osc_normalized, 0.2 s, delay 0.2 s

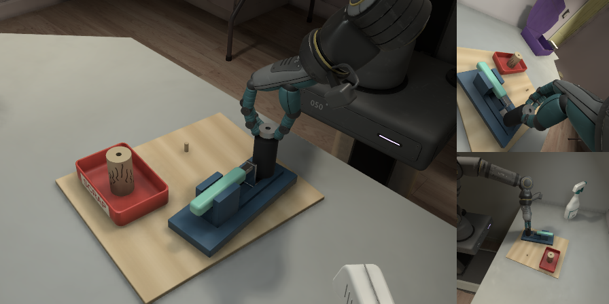R 480 42 869, -1 0 -100, 19 -98 0, 16, tips 12 25 104, 20 53 105, 5 54 105. Camera 918 315 1259, -61 -46 -65, -65 76 6

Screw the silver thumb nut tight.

[0.002, 0.001, -0.002, -0.003, -0.002, -0.020, 0.57, -0.009, -0.063, 0.016, 0.001, 0.026, 0.006, 0.000, 0.038, 0.013]
